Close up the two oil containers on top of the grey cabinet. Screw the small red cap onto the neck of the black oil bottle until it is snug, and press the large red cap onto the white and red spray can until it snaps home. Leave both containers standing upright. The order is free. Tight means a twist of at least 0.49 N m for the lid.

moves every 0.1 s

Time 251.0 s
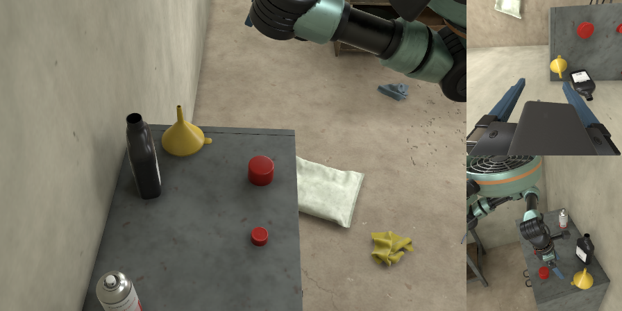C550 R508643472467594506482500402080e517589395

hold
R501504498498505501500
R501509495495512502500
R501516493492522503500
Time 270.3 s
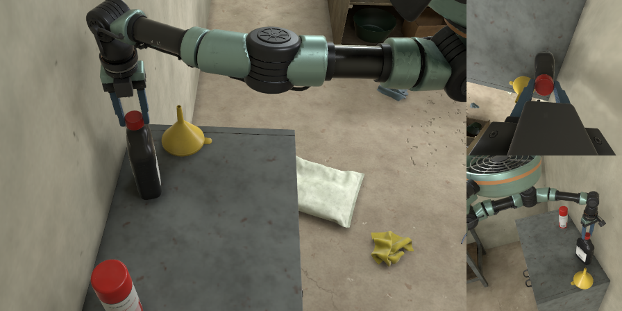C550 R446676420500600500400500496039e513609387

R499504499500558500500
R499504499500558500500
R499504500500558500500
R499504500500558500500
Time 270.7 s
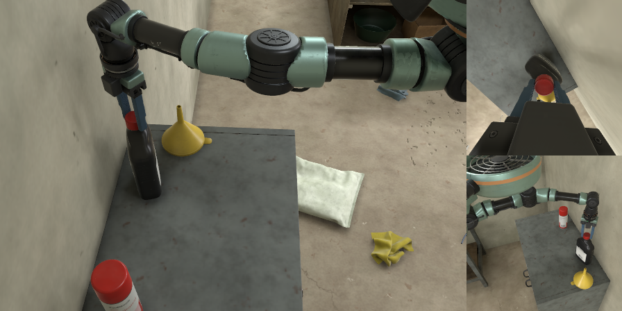C550 R446676420500600500433500574039e513609387

R499504500500558500500
R499503500500558500500
R498503500500554500500
R498503500501534500500
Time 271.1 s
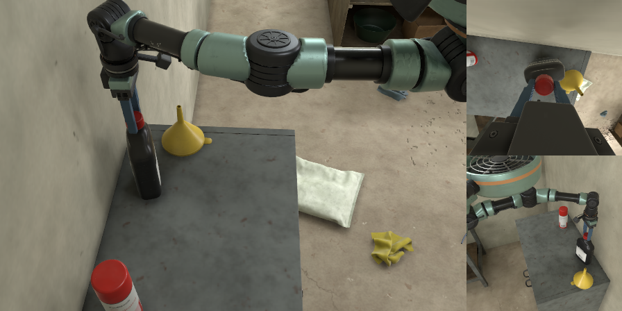C550 R446676419500600500511500599039e513610387

hold
R499502501500503501500
hold
hold
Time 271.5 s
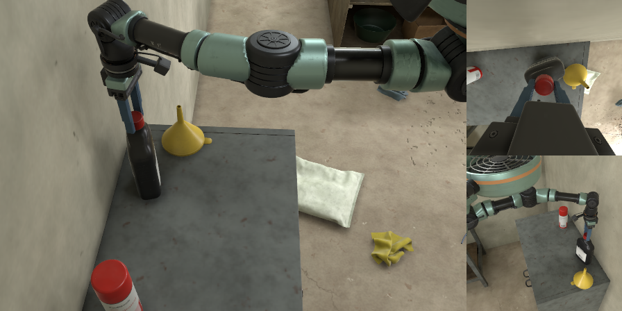C550 R446676419500600500522500597039e513610386

R499501500500500500513
R500500500
hold
R500499500501496500500
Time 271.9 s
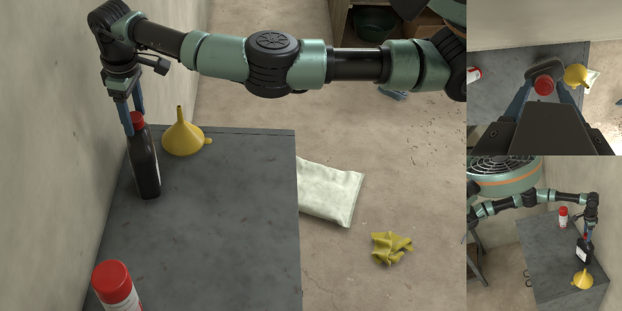C550 R446677420500600499522501597052e513610386

R500499500501476500500
R500499500500455500500
R500500500500446500500
R500500500500445500500
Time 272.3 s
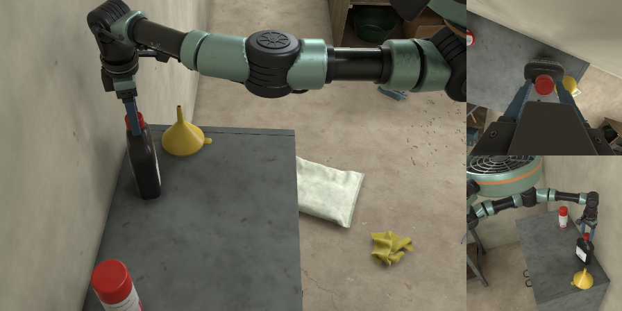C550 R446677420500600500467500594052e513610386

R500500500500444500500
R500500500500444500500
R500500500500444500500
R500500500500444500500
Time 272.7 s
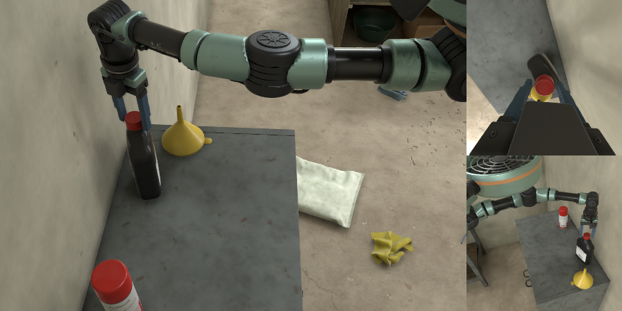C550 R446677420500600500407500537052e513609386

R500500500500444500500
R500500500500448500500
R500500500500468500500
R500500500500489500500
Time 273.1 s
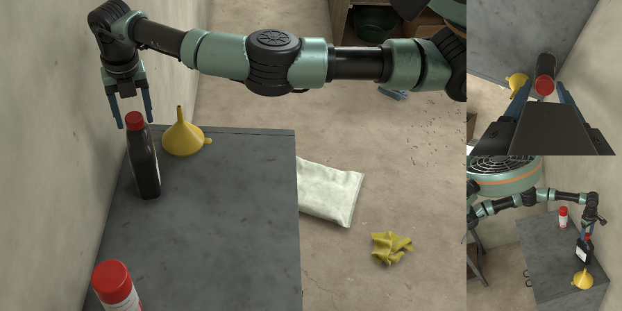C550 R446676420500600500405500469052e513609386

hold
hold
R500500500500500500460
R500500500500500500460
R500500500500500500460
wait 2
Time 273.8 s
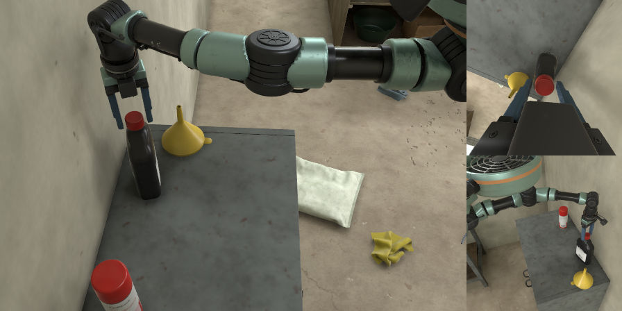C550 R446676420500600500406500467045e513609386

R500500500500500500460
R500500500500500500490
R500500500500500500490
R500500500500500500490
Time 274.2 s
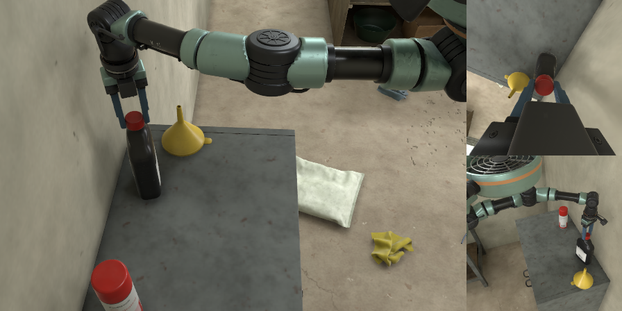C550 R446676420500600500406500467039e513609386

hold
R500501500500504500500
R500502500500524500500
R500504500500545500500
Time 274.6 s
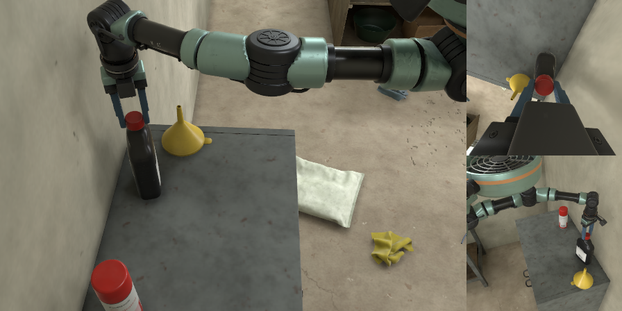C550 R446676420500600500402500482039e513609386

R500504500500554500500
R500504500500556500500
R500504500500557500500
R500504500500557500500
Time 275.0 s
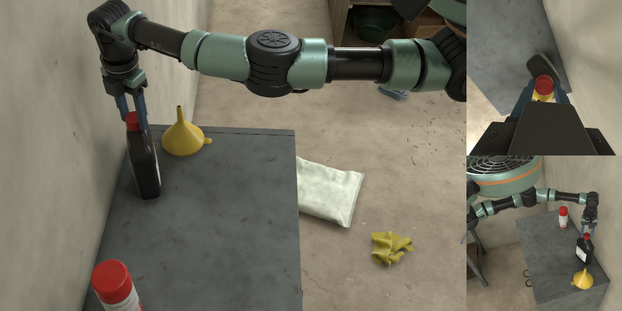C550 R446677420500600500420500560039e513609386

R500504500500556500500
R500504500500557500500
R500504500500557500500
R500503500500553500500
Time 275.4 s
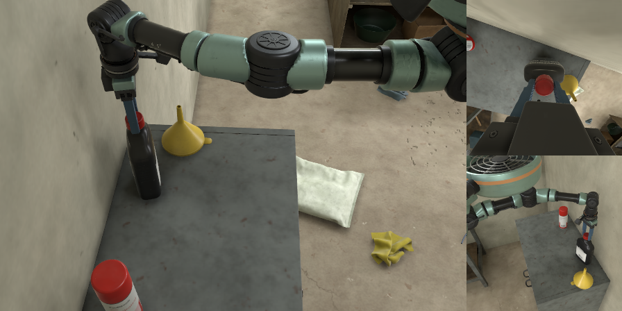C550 R446677420500600500493500600039e513610386

R500503500500533500500
R500503500500512500500
hold
hold
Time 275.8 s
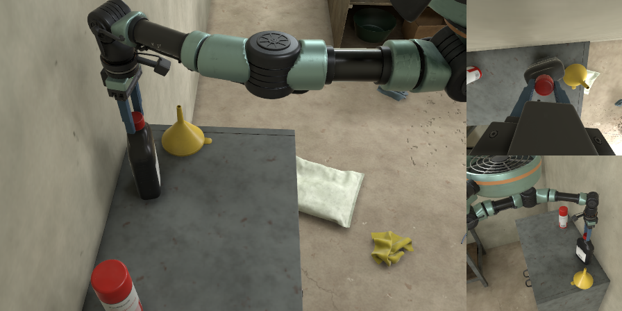C550 R446677420500600500522500598039e513610386

R500503500500500500515
hold
hold
hold
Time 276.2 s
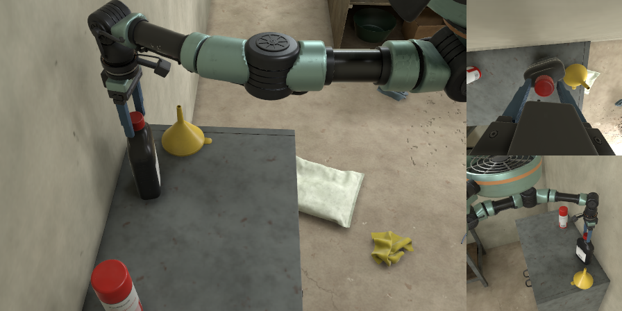C550 R446678419500600500522500598054e513610386

R500499500500499501500
R500499500501495503500
R499498500501489506500
R499498500501480511500
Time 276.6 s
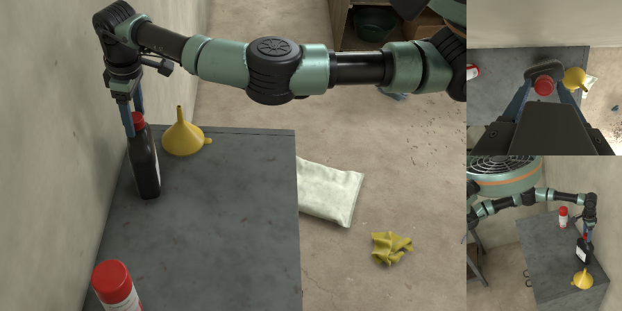C550 R446677420495600500514500599054e514610381

R499499499500472516500
R499500499498468519500
R499500500496467519500
R499500500495468517500
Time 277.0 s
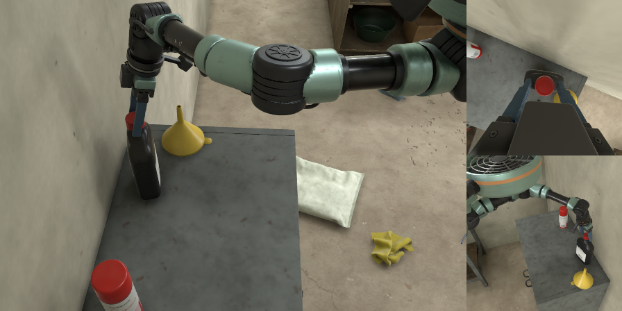C550 R445677419471595489468501595054e516605373

R499499499493469516500
R499499498491469515500
R500499499490470513500
R500500500493481508500
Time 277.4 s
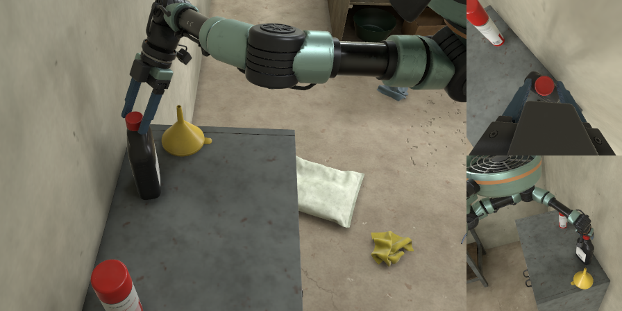C550 R445677418462584461429500570054e514604386

hold
hold
R501499499
hold
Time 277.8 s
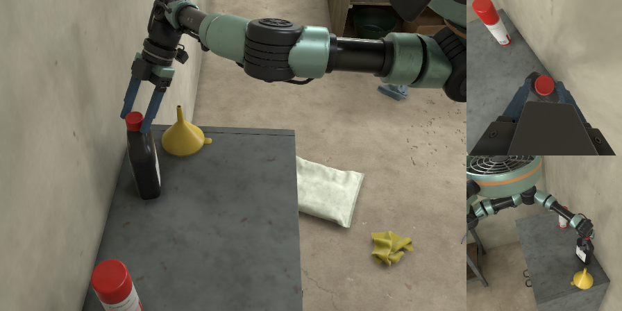C550 R445676418462582457425500566054e513604388

hold
R499500500500500500460
R499500500500500500460
R500501500500500500460
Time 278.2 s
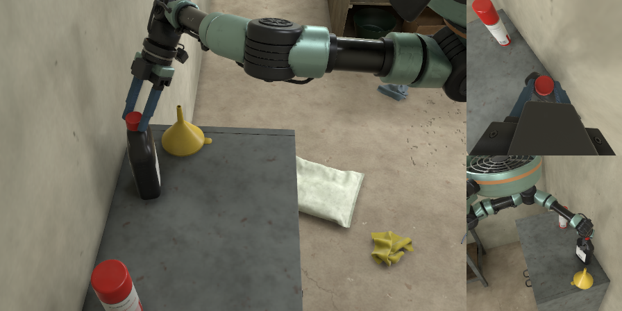C550 R445676418462582457425500566039e513604388

R500501500500500500490
R500501500500500500490
R500501500500500500490
R500500500
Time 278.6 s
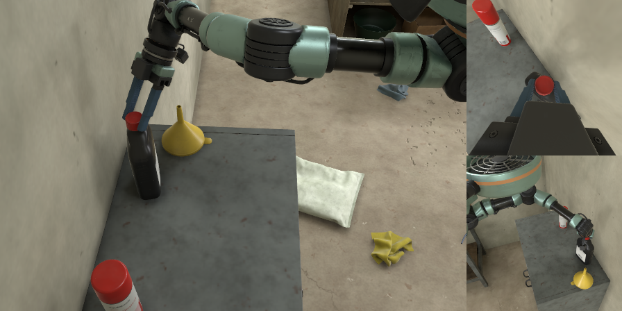C550 R445676418462582457425500566038e513604388

R499496498500504500500
R497492496500509500500
R492491491500517500500
R489493488500525501500
